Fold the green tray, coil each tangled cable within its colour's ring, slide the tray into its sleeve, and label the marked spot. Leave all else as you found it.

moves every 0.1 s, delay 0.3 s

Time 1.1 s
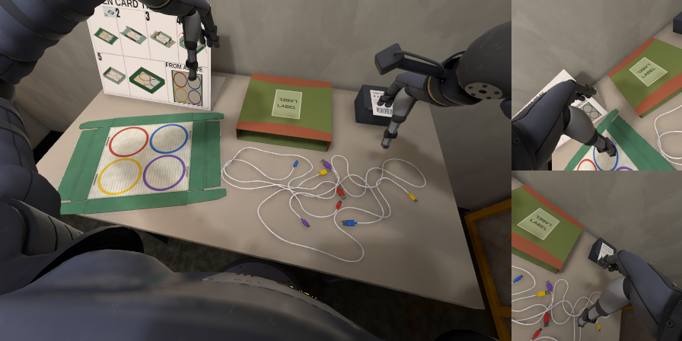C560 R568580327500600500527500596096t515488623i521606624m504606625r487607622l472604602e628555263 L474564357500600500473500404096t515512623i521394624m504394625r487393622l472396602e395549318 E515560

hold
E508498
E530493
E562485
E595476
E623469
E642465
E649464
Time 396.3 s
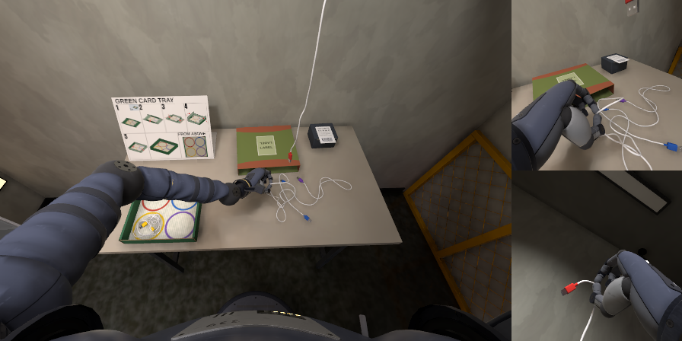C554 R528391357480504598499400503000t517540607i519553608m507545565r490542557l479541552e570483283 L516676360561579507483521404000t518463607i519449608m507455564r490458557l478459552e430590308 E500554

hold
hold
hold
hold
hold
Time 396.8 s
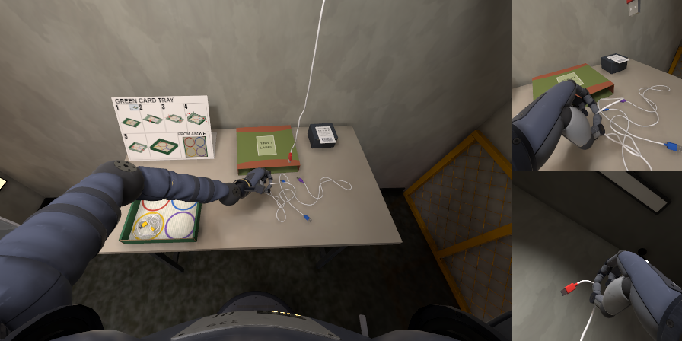C554 R528391357480504598499400503000t517540607i519553608m507545565r490542557l479541552e570483283 L516676360561579507483521404000t518463607i519449608m507455564r490458557l478459552e430590308 E500554

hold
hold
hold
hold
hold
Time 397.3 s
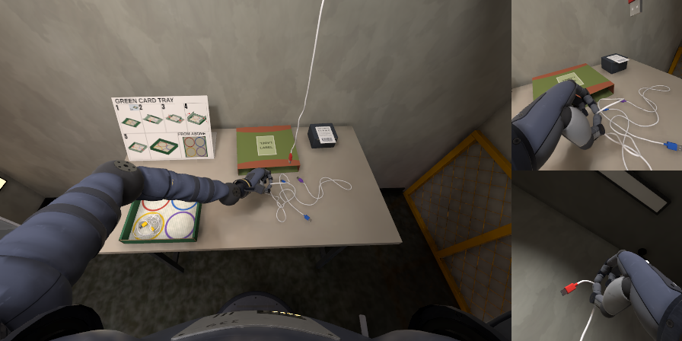C554 R528391357480504598499400503000t517540607i519553608m507545565r490542557l479541552e570483283 L516676360561579507483521404000t518463607i519449608m507455564r490458557l478459552e430590308 E500554

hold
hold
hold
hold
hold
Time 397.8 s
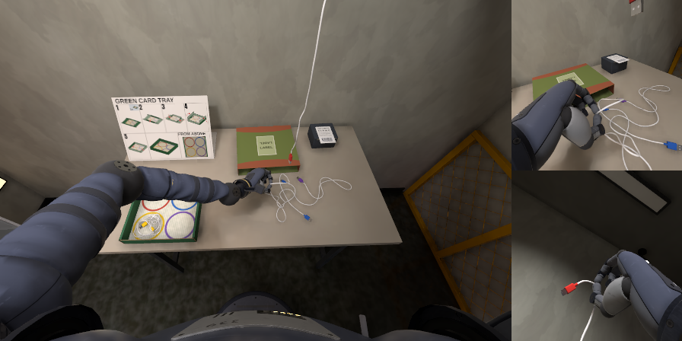C554 R528391357480504598499400503000t517540607i519553608m507545565r490542557l479541552e570483283 L516676360561579507483521404000t518463607i519449608m507455564r490458557l478459552e430590308 E500554

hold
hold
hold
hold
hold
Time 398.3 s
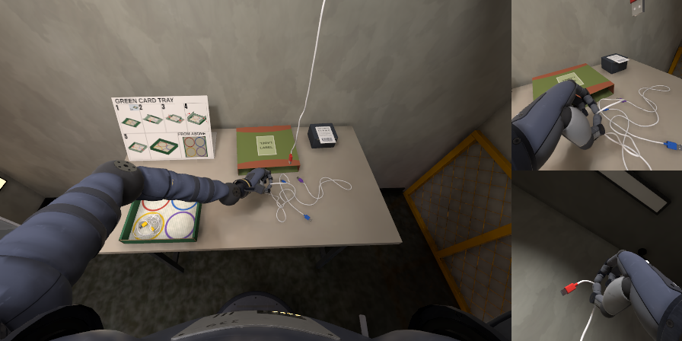C554 R528391357480504598499400503000t517540607i519553608m507545565r490542557l479541552e570483283 L516676360561579507483521404000t518463607i519449608m507455564r490458557l478459552e430590308 E500554

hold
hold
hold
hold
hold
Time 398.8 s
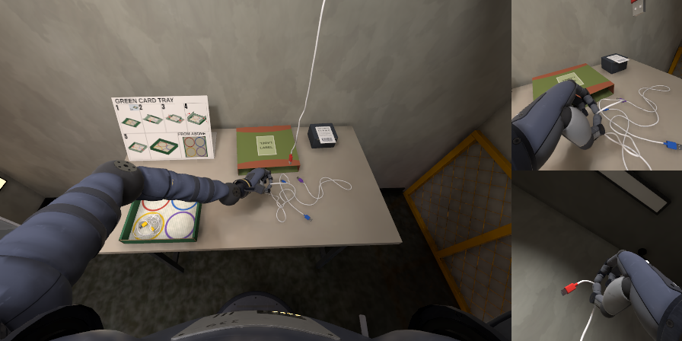C554 R528391357480504598499400503000t517540607i519553608m507545565r490542557l479541552e570483283 L516676360561579507483521404000t518463607i519449608m507455564r490458557l478459552e430590308 E500554

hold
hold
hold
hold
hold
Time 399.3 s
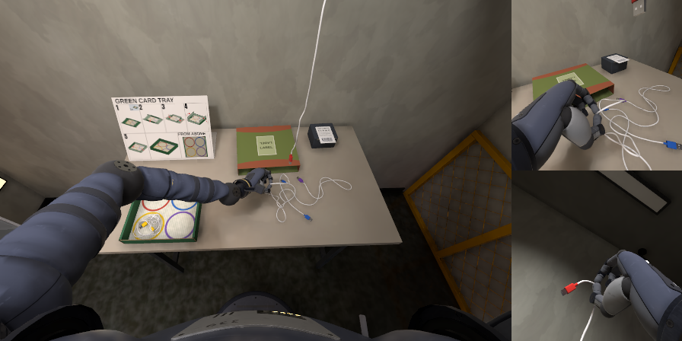C554 R528391357480504598499400503000t517540607i519553608m507545565r490542557l479541552e570483283 L516676360561579507483521404000t518463607i519449608m507455564r490458557l478459552e430590308 E500554

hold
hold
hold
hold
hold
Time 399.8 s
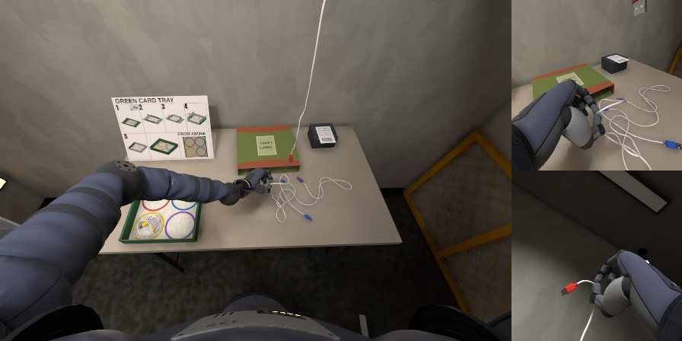C554 R528391357480504598499400503000t517540607i519553608m507545565r490542557l479541552e570483283 L516676360561579507483521404000t518463607i519449608m507455564r490458557l478459552e430590308 E500554

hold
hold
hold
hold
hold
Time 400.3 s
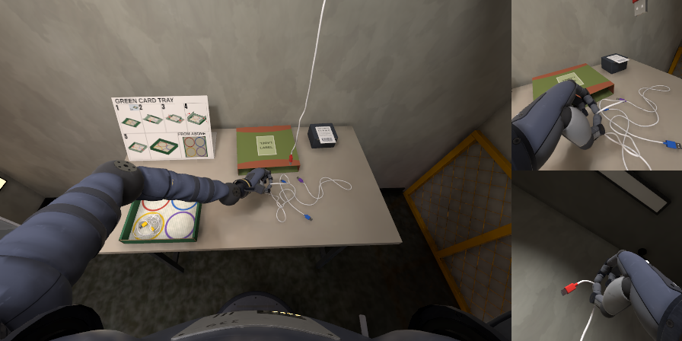C554 R528391357480504598499400503000t517540607i519553608m507545565r490542557l479541552e570483283 L516676360561579507483521404000t518463607i519449608m507455564r490458557l478459552e430590308 E500554

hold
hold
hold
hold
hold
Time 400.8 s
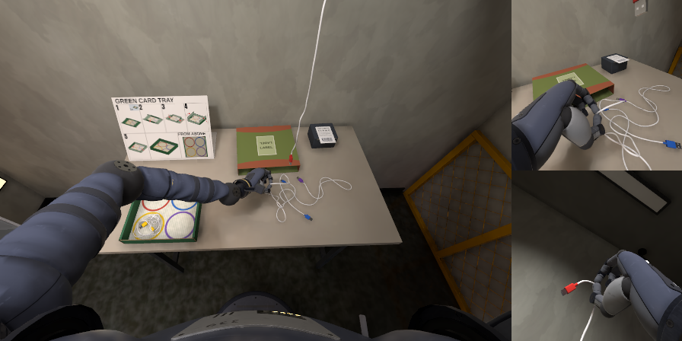C554 R528391357480504598499400503000t517540607i519553608m507545565r490542557l479541552e570483283 L516676360561579507483521404000t518463607i519449608m507455564r490458557l478459552e430590308 E500554

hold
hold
R502500500 L499497500501501500500
R513500500500501501500 L493486502502506504500
R527501501500502501500 L487473504504511508500
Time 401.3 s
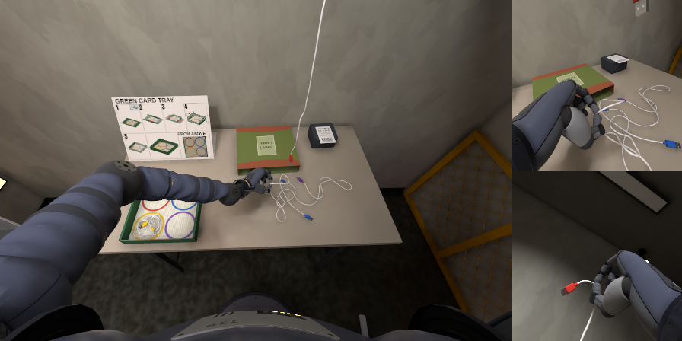C554 R528391357480504598499400503000t517540607i519553608m507545565r490542557l479541552e570483283 L516676360561579507483521404000t518463607i519449608m507455564r490458557l478459552e430590308 E500554

R539502502500503500500 L482461506507515511500
R546503503500504500500 L481455506508516511500
R548504503500505500500 L480451506509516510500
R546505503500505500500 L481450505509515509500
R544506504500505500500e523508496 L482450505510513507500
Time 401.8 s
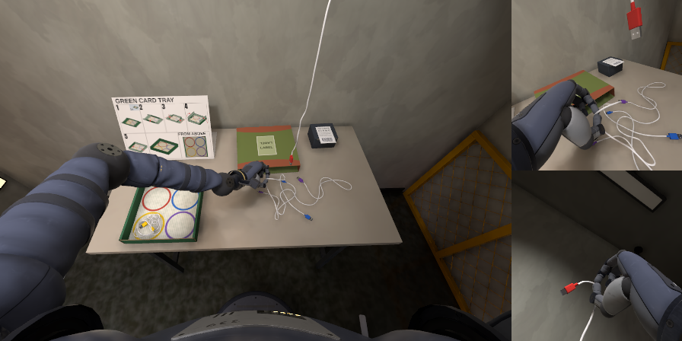C554 R537391357483503598500400503000t517540607i519553608m507545565r490542557l479541552e576484284 L511667361553584504468525409000t518463607i519449608m507455564r490458557l478459552e425579313 E500554

R544506504500505500500 L484450505510511505500
R545507504500506500500 L486450504509509503500
R545509505500506500500 L488449505510507501500
R545511506500506500500 L489449505510506499500
R544512508500507500500 L489449505510505498500
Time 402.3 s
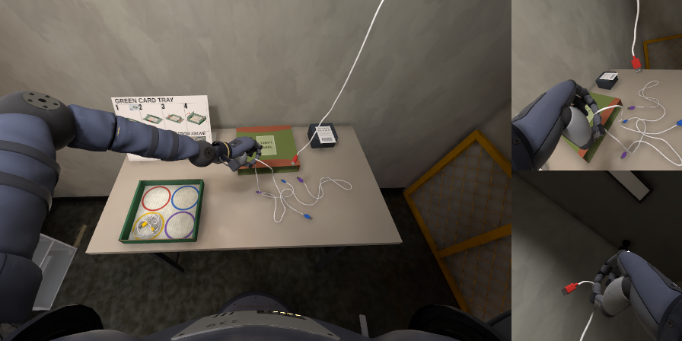C554 R565394359493503600500400503000t517540607i519553608m507545565r490542557l479541552e590489282 L500638365541591509441534426000t518463607i519449608m507455564r490458557l478459552e411550314 E500554

R542514508500507500500 L490449504510504497500
R541515508500508500500e519512496 L491449504511504495500
R541517509500508500500 L494449502510504495500
R540517509500508500500 L496449501509504495500
R535517509500508500500 L499448500509504494500
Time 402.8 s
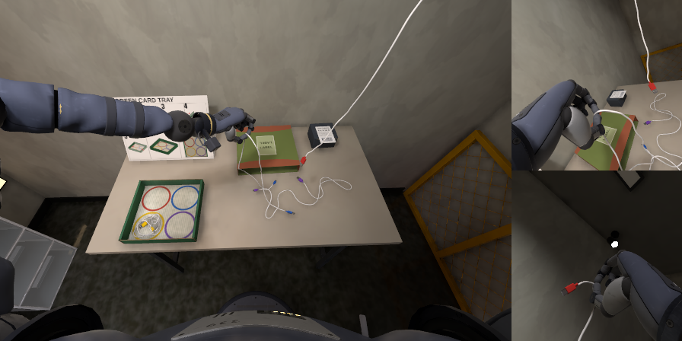C554 R589401363505503600501400503000t517540607i519553608m507545565r490542557l479541552e600496282 L495610368545586522436549440000t518463607i519449608m507455564r490458557l478459552e397541306 E500554

R529515508500507500500 L500449500508503494500
R516508504 L501449500508503494500
R505502501 L502448499508503494500
L501449499508503494500
L503449499507503494500
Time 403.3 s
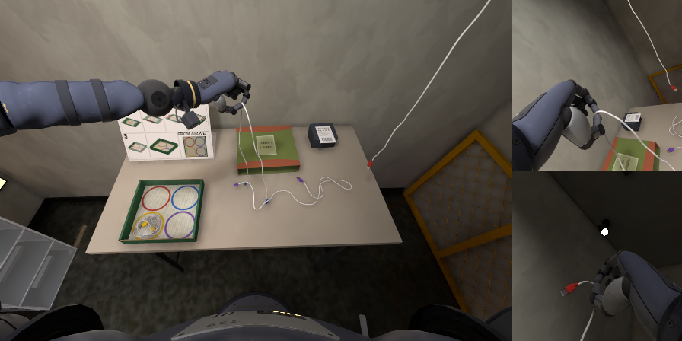C554 R607408367518503598501400503000t517540607i519553608m507545565r490542557l479541552e606501282 L493585369554578532438562452000t518463607i519449608m507455564r490458557l478459552e389542299 E500554

L504456499506502494500
L506464500505501495500
L504479500
L502492500
L500499500500500499500e500501500
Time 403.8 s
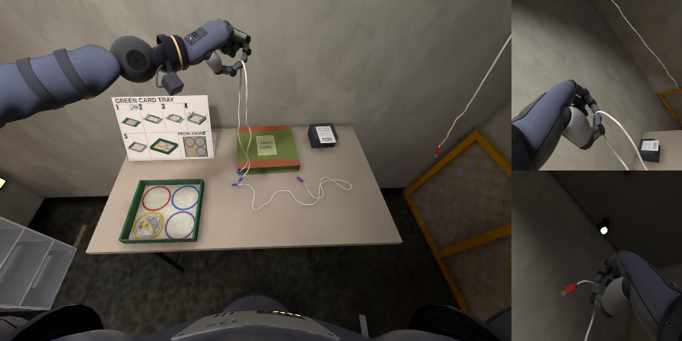C554 R608409367519503598501400503000t517540607i519553608m507545565r490542557l479541552e607502282 L495558369563567539443574465000t518463607i519449608m507455564r490458557l478459552e386545297 E500554

Le501502501
hold
R499500500
hold
hold
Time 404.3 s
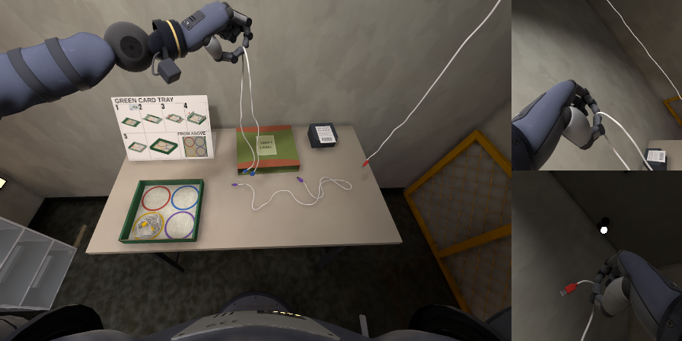C554 R608409367519503598501400503000t517540607i519553608m507545565r490542557l479541552e607502282 L496552369565564540445577467000t518463607i519449608m507455564r490458557l478459552e387544297 E500554

hold
L500500499
hold
hold
hold
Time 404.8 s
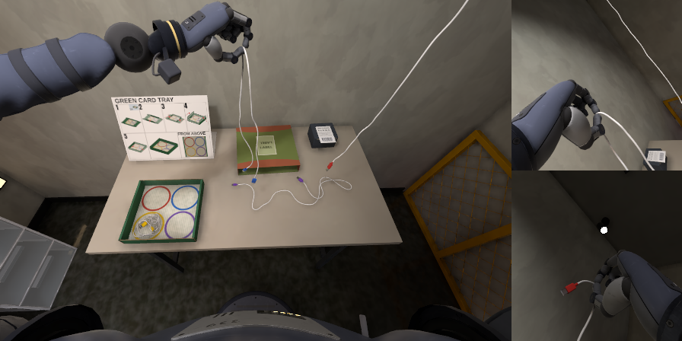C554 R608409368519503598501400503000t517540607i519553608m507545565r490542557l479541552e607502282 L496553369565564540445577467000t518463607i519449608m507455564r490458557l478459552e386544297 E500554

hold
hold
hold
hold
hold
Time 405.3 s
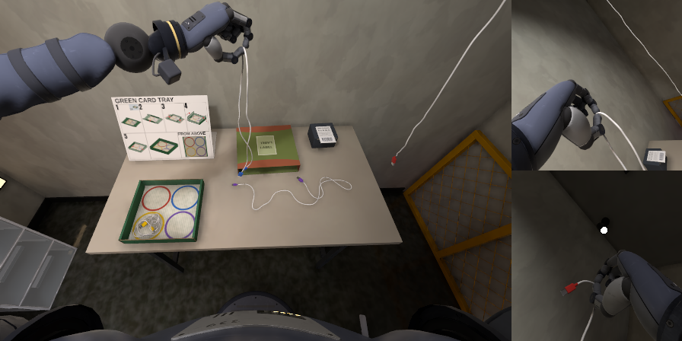C554 R608409368519503598501400503000t517540607i519553608m507545565r490542557l479541552e607502282 L496553369565564540445577467000t518463607i519449608m507455564r490458557l478459552e386544297 E500554

hold
hold
L500500500
hold
hold
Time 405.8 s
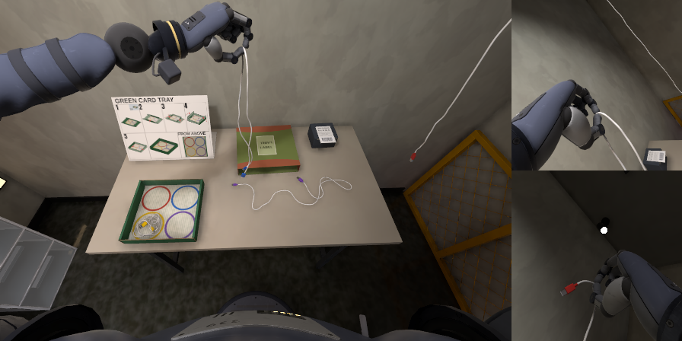C554 R608409368519503598501400503000t517540607i519553608m507545565r490542557l479541552e607502282 L496553369565564540445577467000t518463607i519449608m507455564r490458557l478459552e386544297 E500554

hold
hold
hold
hold
hold
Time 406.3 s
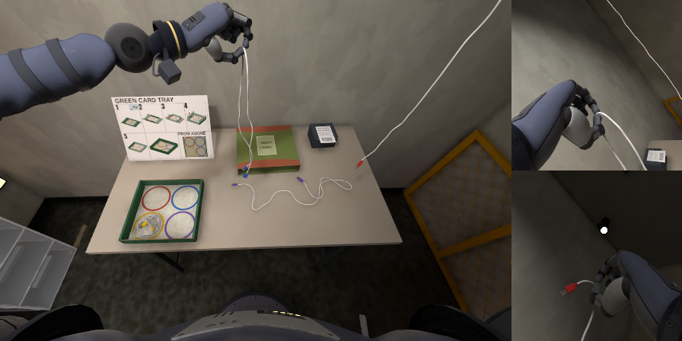C554 R608409368519503598501400503000t517540607i519553608m507545565r490542557l479541552e607502282 L496553369565564540445577467000t518463607i519449608m507455564r490458557l478459552e386544297 E500554

hold
hold
hold
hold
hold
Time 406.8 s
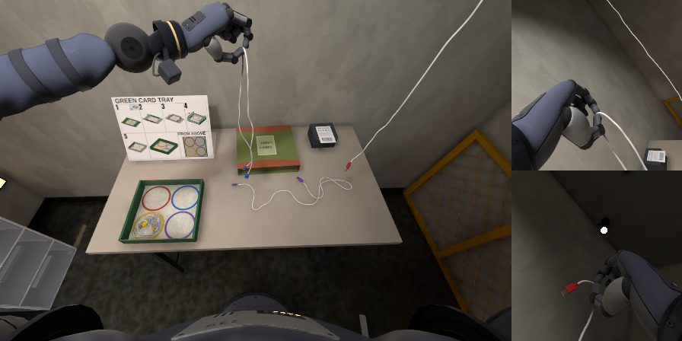C554 R608409368519503598501400503000t517540607i519553608m507545565r490542557l479541552e607502282 L496553369565564540445577467000t518463607i519449608m507455564r490458557l478459552e386544297 E500554

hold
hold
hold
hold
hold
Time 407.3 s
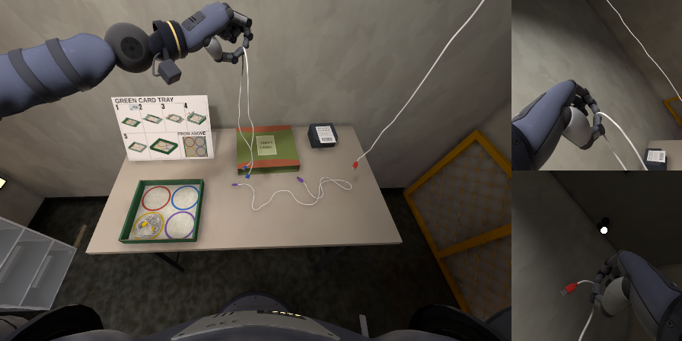C554 R608409368519503598501400503000t517540607i519553608m507545565r490542557l479541552e607502282 L496553369565564540445577467000t518463607i519449608m507455564r490458557l478459552e387544297 E500554

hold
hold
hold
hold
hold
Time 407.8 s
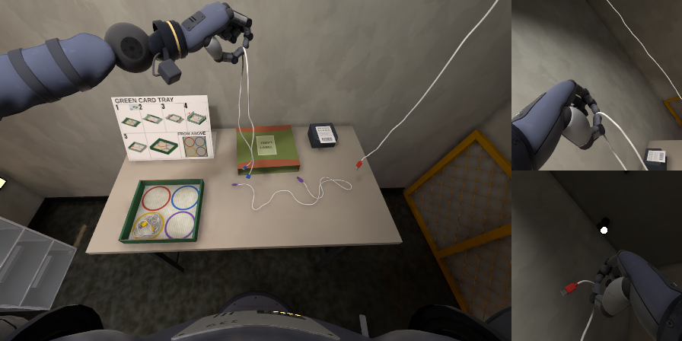C554 R608409368519503598501400503000t517540607i519553608m507545565r490542557l479541552e607502282 L496553369565564540445577467000t518463607i519449608m507455564r490458557l478459552e386544297 E500554

Re497504508
Re494507513
Re493507515
Re492506514
Re491506514
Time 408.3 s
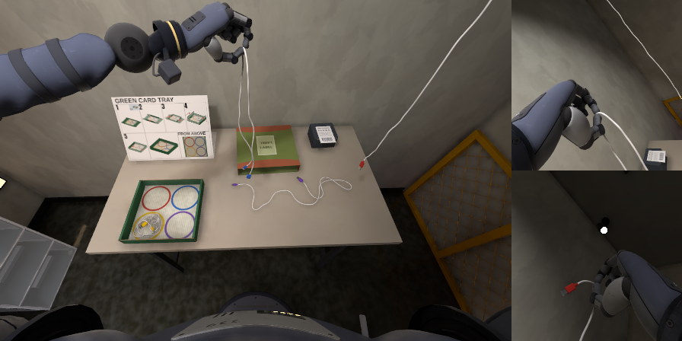C554 R608409367519503598501400503000t517540607i519553608m507545565r490542557l479541552e606503283 L496553369565564540445577467000t518463607i519449608m507455564r490458557l478459552e386544297 E500554

Re489506514
Re488505514
Re487504514
Re487503513
Re486503512
